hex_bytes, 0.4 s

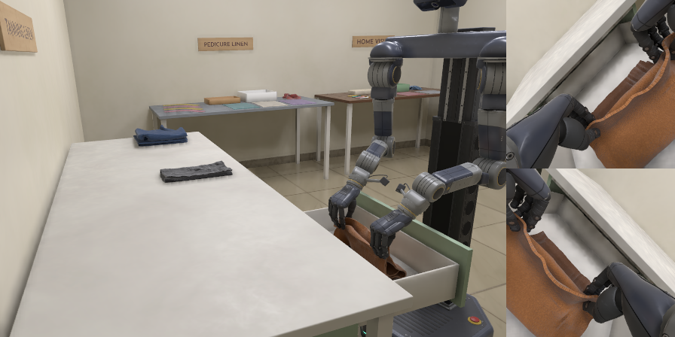R 297 585 1255, -5 100 -2, -83 -5 -55, 4, tips 12 32 124, 22 50 126, 4 51 128, -13 48 122, -27 49 109. L 369 585 1064, -5 100 -2, 99 5 13, 0, tips 19 -37 124, 22 -55 127, 3 -51 127, -13 -48 122, -27 -49 109. Base. Camera 1301, -1 28 96, 100 3 0

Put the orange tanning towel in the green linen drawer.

7AE9769118388077F2FFF8008008008008008008008008008008008008008008007B168E90D7CE812802FFC800800800800800800800800800800800800800800800800800800
